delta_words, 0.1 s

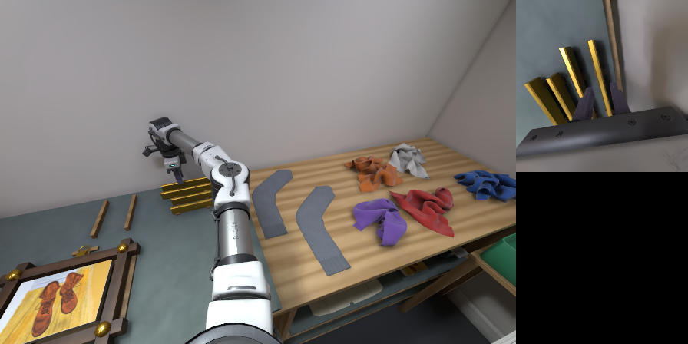R -320 524 593, 1 100 0, -29 1 96, 30. Base. Camera 1431, 0 64 77, 100 0 0

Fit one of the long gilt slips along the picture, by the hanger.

R down 12 away 1 tipaway 0 B500500500
